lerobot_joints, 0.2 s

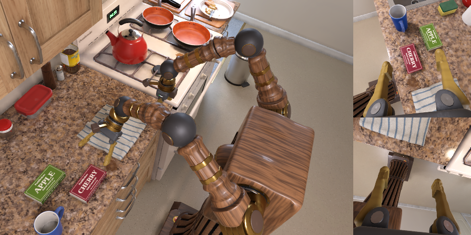R joints 148 -4 14 101 -6 -47 18, 465 -141 194, 0 0 -100, 0 -100 0, 100. L joints 129 -11 19 76 -55 -68 136, 578 191 191, 21 63 -75, 98 -13 16, 100. Torso joints 477. Camera 210 629 1128, 15 -62 -77, -90 -41 16
{"right_j1.pos": 148.2, "right_j2.pos": -3.6, "right_j3.pos": 14.1, "right_j4.pos": 100.7, "right_j5.pos": -6.4, "right_j6.pos": -47.0, "right_j7.pos": 18.3, "right_grip.pos": 100, "left_j1.pos": 129.4, "left_j2.pos": -11.3, "left_j3.pos": 18.6, "left_j4.pos": 75.7, "left_j5.pos": -55.1, "left_j6.pos": -67.8, "left_j7.pos": 135.6, "left_grip.pos": 100, "t1.pos": 477.4}

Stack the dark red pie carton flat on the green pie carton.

{"right_j1.pos": 147.8, "right_j2.pos": -3.8, "right_j3.pos": 14.0, "right_j4.pos": 100.9, "right_j5.pos": -6.4, "right_j6.pos": -46.3, "right_j7.pos": 18.2, "right_grip.pos": 100, "left_j1.pos": 128.9, "left_j2.pos": -11.4, "left_j3.pos": 18.4, "left_j4.pos": 75.6, "left_j5.pos": -55.2, "left_j6.pos": -67.5, "left_j7.pos": 136.0, "left_grip.pos": 100, "t1.pos": 452.5}
